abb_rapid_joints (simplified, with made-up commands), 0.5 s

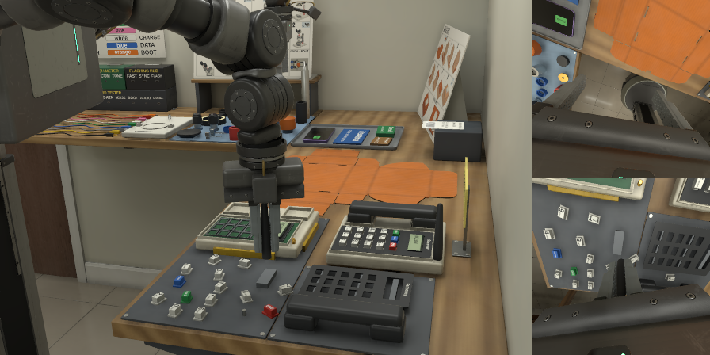R joints 105 29 -124 95 -63 11 -127, 553 -263 878, 0 0 -100, 98 21 0, 13. L joints -46 135 44 106 -71 25 143, 495 396 1029, 0 0 -100, 0 -100 0, 110. Torso joints 700. Base. Camera 691 -1047 1240, -16 94 -31, 99 15 -5
T_ROB_R: MoveAbsJ [105.4,29.1,-123.6,95.3,-63.2,11.1,-127.5], v10, fine, tool0;
T_ROB_R: g_MoveTo 12.8;
T_ROB_L: MoveAbsJ [-46.1,134.6,44.5,106.1,-70.9,24.8,142.9], v10, fine, tool0;
T_ROB_L: g_MoveTo 110.0;
Set_torso [699.6];
Set_base [0.0,0.0,0.0];

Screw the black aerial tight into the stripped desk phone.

T_ROB_R: MoveAbsJ [105.1,14.1,-126.1,86.6,-58.1,16.4,-154.4], v300, fine, tool0;
T_ROB_R: g_MoveTo 9.3;
T_ROB_L: MoveAbsJ [-46.1,134.6,44.5,106.2,-70.9,24.8,143.0], v10, fine, tool0;
